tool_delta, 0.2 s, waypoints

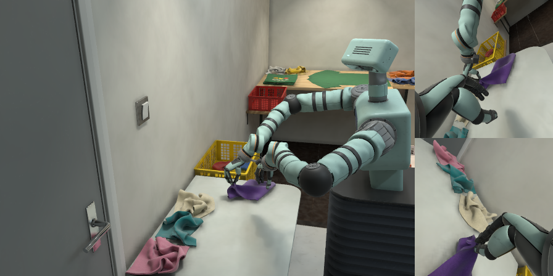R 76 805 1540, -8 100 -1, -99 -8 -13, 0, tips 10 25 104, 17 36 103, 6 39 106. L 195 726 1372, -1 100 4, 42 4 -91, 32, tips 12 -17 105, 18 -62 106, 3 -62 105. Base. Camera 997, -1 36 93, 100 3 0

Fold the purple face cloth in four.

R509511517499500500501t505522492i499490495m498492495 L500500500500500499499t500500500i500500500m500500500 B500501500
